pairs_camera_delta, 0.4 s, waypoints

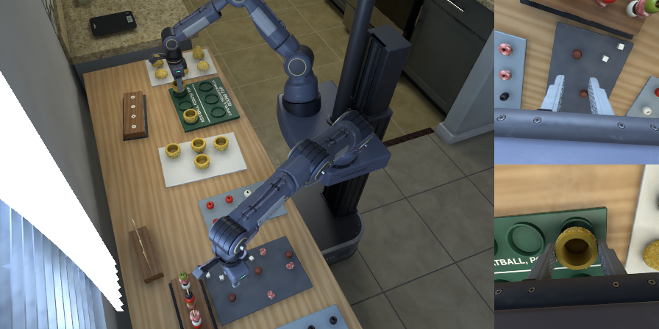R -296 -348 1720, 0 63 78, -36 -73 59, 55. L -41 301 1073, 0 63 78, -53 -66 53, 33. Base. Camera 1191, 0 -63 -78

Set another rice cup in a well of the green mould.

R: position x=+0 y=+14 z=+18 rotation rx=+0.0 ry=-0.2 rz=-0.4 grip=-1 | L: position x=+0 y=+0 z=+0 rotation rx=+0.1 ry=+0.0 rz=+0.0 | base forward=+0 left=+0 turn_left=+0.0
